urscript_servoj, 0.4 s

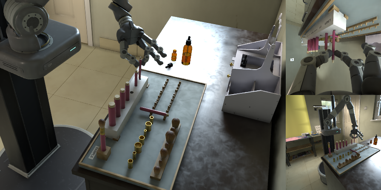R joints -65 40 10 124 -91 91 51, 368 248 139, 69 -58 -43, 64 76 1, 3, tips 0 -15 176, 30 95 176, 0 12 178, -30 95 177. Torso joints 719. Base. Camera 893 -697 865, -36 68 -64, 87 49 3
servoj([-1.1346, 0.7047, 0.1719, 2.1683, -1.5943, 1.5943, 0.8891])
rq_move(249)
set_thumb([0.000, -0.015, 0.176])
set_index([0.030, 0.095, 0.176])
set_middle([0.000, 0.012, 0.178])
set_ring([-0.030, 0.095, 0.177])
set_torso([0.719])
set_base([0.000, 0.000, 0.0000])

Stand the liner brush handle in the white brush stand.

servoj([-1.1310, 0.7628, 0.1726, 2.1555, -1.6066, 1.5642, 0.9541])
rq_move(255)
set_thumb([0.000, -0.008, 0.173])
set_middle([0.000, 0.002, 0.174])
set_ring([-0.030, 0.094, 0.177])
set_base([0.000, 0.000, -0.0001])
